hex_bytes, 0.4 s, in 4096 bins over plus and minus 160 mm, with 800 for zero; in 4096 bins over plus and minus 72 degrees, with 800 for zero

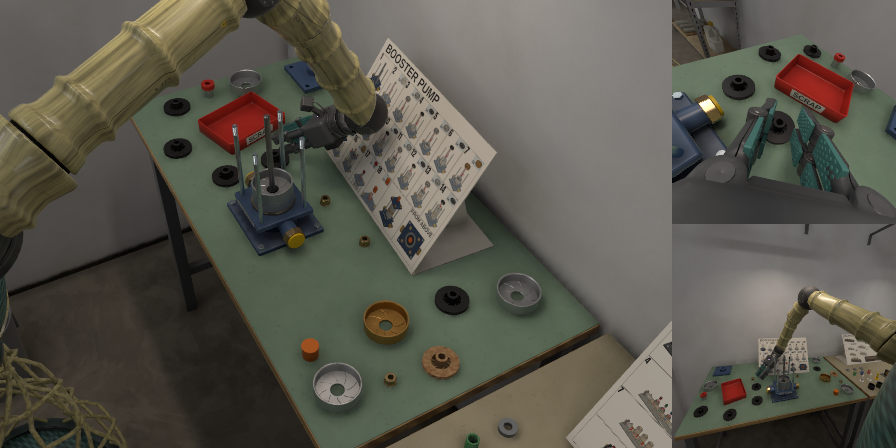R -103 1031 1276, -73 58 37, 45 0 89, 30. Base. Camera 1112, 0 71 70, 100 0 0

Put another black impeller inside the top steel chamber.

80A7F38417B7824840BB5800800800
